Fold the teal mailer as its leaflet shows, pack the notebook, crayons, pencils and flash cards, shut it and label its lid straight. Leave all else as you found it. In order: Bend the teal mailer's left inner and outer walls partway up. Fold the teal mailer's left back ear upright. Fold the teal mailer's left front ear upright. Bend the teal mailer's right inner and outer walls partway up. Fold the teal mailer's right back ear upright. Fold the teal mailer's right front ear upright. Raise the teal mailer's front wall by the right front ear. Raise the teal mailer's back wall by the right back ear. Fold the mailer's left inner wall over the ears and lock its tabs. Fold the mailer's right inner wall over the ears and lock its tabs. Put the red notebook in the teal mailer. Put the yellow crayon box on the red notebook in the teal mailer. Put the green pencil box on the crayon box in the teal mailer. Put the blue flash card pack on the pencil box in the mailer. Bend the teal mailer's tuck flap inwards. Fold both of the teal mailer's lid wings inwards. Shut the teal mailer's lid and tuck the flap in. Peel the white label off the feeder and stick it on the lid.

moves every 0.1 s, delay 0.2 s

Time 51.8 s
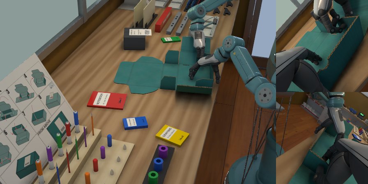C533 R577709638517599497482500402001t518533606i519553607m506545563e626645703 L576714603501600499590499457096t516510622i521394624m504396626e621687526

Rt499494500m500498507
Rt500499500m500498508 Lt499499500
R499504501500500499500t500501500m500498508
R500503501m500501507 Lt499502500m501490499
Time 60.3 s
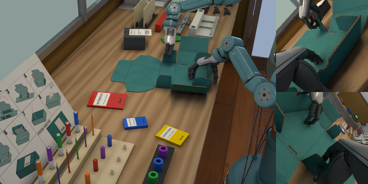C533 R538709645489599501485500401001t518533607i520551607m506547566e610644681 L575714603501600500590498457090t515504624i521403625m504397623e621686527

Ri499510501m500497505
Rt500499500i499507501m500499504
Rt500504499i499503500m500498506
Rt500506499 Lt500497501i500503501m500504502
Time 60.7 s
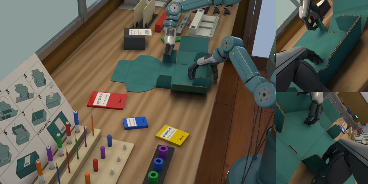C533 R538709645489599501485500401013t518525608i519561608m506545569e610644681 L575714603502600499590498457090t515504624i521403625m504397623e621686527

Rt500504499 Lt500485501i499511501m500508502
Lt501470500i499521501m500513502
Rm500500501 Lt502463497i499527500m500517501
Lt501476498i500521500m500515501
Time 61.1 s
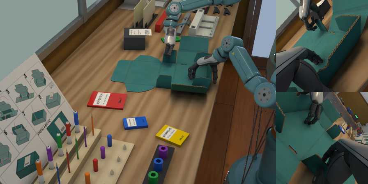C533 R538709645489599501485500401008t518531606i518563608m506544573e610644681 L575714603502600500590498457082t515497625i521404625m504397624e621686527

Lt501486497i500523498m500518500
Lt500494498i500520498
Lt499498499i500515499m500509500
Lt499502500i500509500
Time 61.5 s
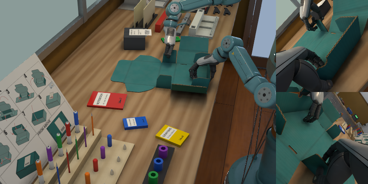C533 R538709645489599501485500401007t518531606i518563608m506544574e610644681 L575714603502600500590499457046t516476624i521416625m504414625e621686527

Lt499503500i500506500m500501501
Lt499503500i500505500
Lt499503500i500504500
Lt500503501m500500501
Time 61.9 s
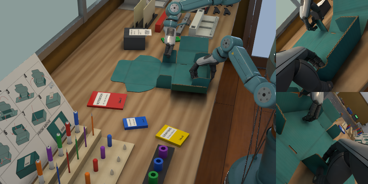C533 R538709645489599501485500401007t518531606i518563608m506544574e610644681 L575714603502600500590498457046t516479624i521420625m504418624e621686527

hold
Lt500502501i500503501
Lt499501500m500499501
hold
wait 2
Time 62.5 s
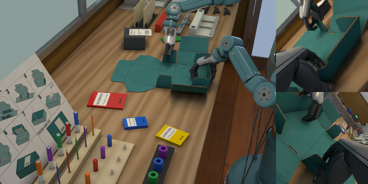C533 R538709645489599501485500401007t518531606i518563608m506544574e610644681 L575714603502600500590498457052t516484625i521419625m504417625e621686527

R499496500t500498500i500502500
R500490500t499492500i499507500
R502483500500500499500i499508500
R506479500500500498500t499494500
R517480498499500496500
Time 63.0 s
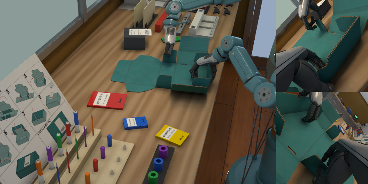C533 R538707645489599501485500401011t517529606i518566608m506544574e610643682 L575714603502600500590498457052t515485625i521419625m504417625e621686527

R529486496499501493500e513492527
R539491495498501490500e516493529
R545494494498501489500 Lt500501500
R547496494498501488500
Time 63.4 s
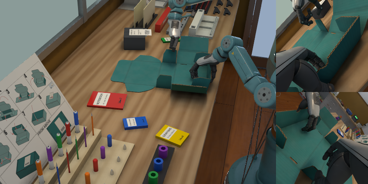C533 R545699644495600501485500401020t517523606i517571608m506544574e614640691 L575714603502600500590498457052t515485625i521419625m504417625e621686527

R545498495498501488500
R538505495498501491500
R529512496498501493500
R518518497
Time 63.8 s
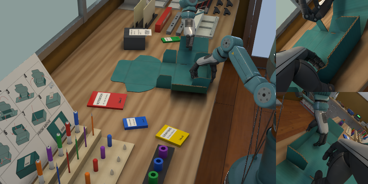C533 R566696641511599498483500401020t517523606i517571608m506544574e622639702 L575714603502600500590498457053t516486625i521419625m504417625e621686527

R509519498e503506500
R503517500
R500512500
R499508500
